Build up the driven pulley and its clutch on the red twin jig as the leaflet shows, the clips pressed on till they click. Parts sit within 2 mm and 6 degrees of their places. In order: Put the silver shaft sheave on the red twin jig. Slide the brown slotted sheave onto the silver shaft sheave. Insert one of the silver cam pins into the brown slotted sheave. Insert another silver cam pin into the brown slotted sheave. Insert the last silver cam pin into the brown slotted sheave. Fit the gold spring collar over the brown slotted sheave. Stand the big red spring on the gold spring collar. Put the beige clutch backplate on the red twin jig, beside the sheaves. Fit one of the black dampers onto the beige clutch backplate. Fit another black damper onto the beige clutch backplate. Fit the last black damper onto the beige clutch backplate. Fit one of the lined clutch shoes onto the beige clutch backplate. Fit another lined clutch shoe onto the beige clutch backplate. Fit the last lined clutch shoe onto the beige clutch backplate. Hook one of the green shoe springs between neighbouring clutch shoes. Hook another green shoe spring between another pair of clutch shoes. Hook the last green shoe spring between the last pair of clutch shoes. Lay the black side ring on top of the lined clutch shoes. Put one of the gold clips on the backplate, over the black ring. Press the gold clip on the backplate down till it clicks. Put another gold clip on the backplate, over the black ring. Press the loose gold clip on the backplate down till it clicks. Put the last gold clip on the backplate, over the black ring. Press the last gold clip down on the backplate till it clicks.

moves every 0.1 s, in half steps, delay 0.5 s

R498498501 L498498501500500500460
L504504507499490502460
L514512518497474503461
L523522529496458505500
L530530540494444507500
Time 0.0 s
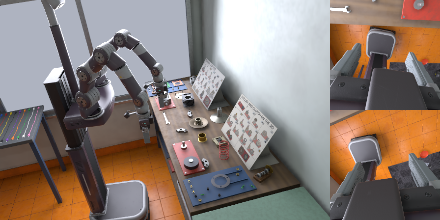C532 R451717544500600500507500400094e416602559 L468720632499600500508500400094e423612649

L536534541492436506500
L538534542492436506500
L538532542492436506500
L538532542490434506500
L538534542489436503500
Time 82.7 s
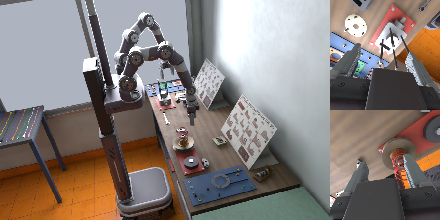C532 R521747611500600500479500402074e490631611 L481732759499600499418499442094e455614740

L534570549
L516592523
L505602505
L499604498
L499602496
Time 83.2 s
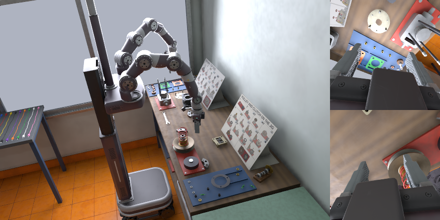C532 R524763612499600500479500402074e495643611 L495734782499600499415499447094e460629750

L499600496
L499584498
L499558498e505550504
Re506502500 L499532498
L497512495
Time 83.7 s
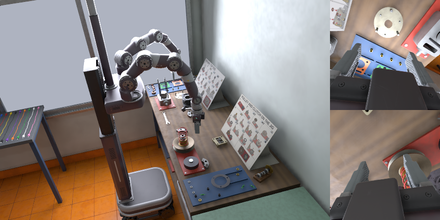C532 R524763612500600500479500402074e495643611 L499760787499600499415499447094e465653755

hold
hold
hold
hold
hold
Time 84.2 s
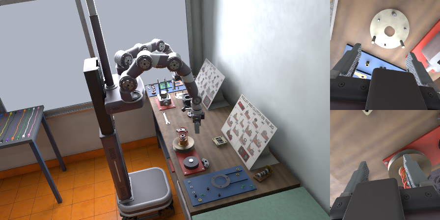C532 R524763612500600500479500402074e496642611 L499776787500600500415500447094e466665756

R499500498 L499496496
hold
R499498498
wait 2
L491520493
L488542490500496500500
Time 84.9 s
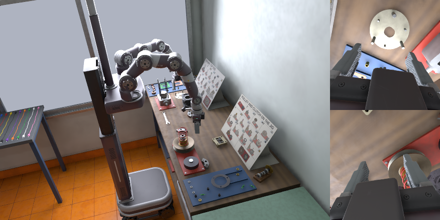C532 R524763612500600500479500402074e496642611 L499776787500600500415500447094e466664756

L490552491
L495552495
L497540497
L499524498501500498460
L498508499501500498460
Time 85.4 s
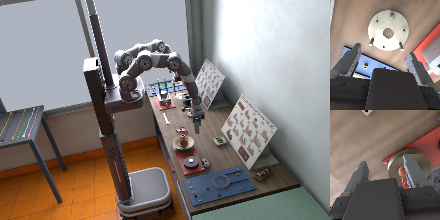C532 R524763612500600500479500402074e496642611 L498781786500600500416500446094e466668756

L497502497500500500460
L499502498500500500490
L499496498500500500490
L499472498500500500490
L499440498
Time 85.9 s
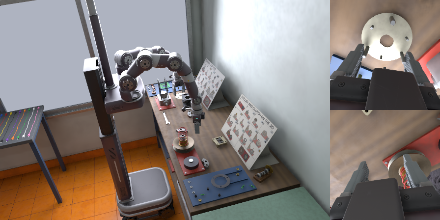C532 R524763612500600500479500402074e496642611 L497790785500600500416500446084e465678755

L496410493500498500500
L493396479500494500500
L491406452500482500500
L487430422498472501500
L486452403498464501500
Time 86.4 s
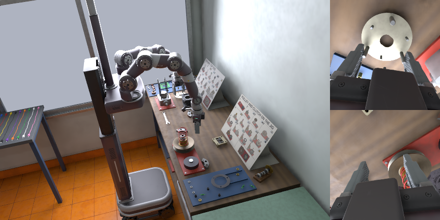C532 R524763612500600500479500402074e496642611 L497785785500600500416500446084e466671756

L484466394498460501500
L483474389498460501500
L483476389498460499500
L481474389498460499500
L481474389496460501500
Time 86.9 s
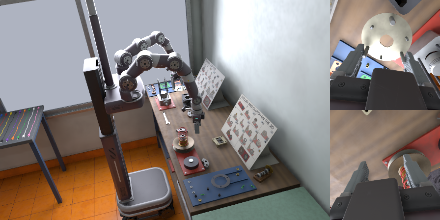C532 R524763612500600500479500402074e496642611 L495764771501600501428501430084e469645749

L481476389496458501500
L483476389498458499500
L483474389498460499500
L481474391498460501500
L481476391498460501500
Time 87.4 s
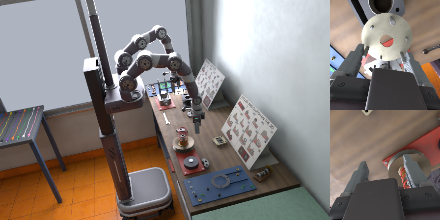C532 R524763612500600500479500402074e496642611 L491757739500600501463501407084e473633732

L481476389498460499500
L483476389498458499500
L483474391499458502500
L485472392499460502500
L485472390500460500500
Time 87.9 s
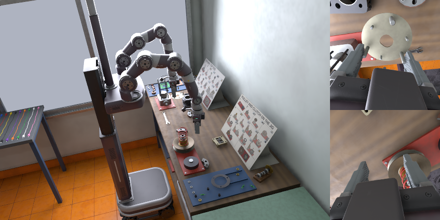C532 R524763612500600500479500402074e496642611 L488752713500600500497500400084e475625710

L485472390501460498500
L483474391498460499500
L482476393498460499500
L482478401498462499500
L486482423498472499500
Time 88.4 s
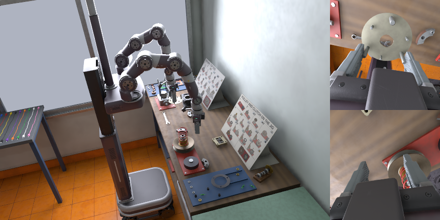C532 R524763612500600500479500402074e496642611 L484746684500600500535501406084e471619686

R498498501 L489486451496482499500
L494492478498490499500
L498494493
hold
hold
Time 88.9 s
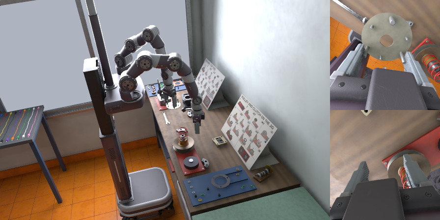C532 R524763612500600500479500402074e496642611 L481741658500600501564501423084e462616668

hold
hold
L497498503
L496498505
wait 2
L498498501
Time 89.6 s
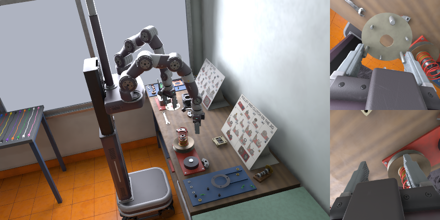C532 R524763612500600500479500402074e496642611 L481740654500600501567501426084e461616667

hold
B500498500
B500492500
B500483500
L499498496500500500500 B500474500
B500466500
B500458500
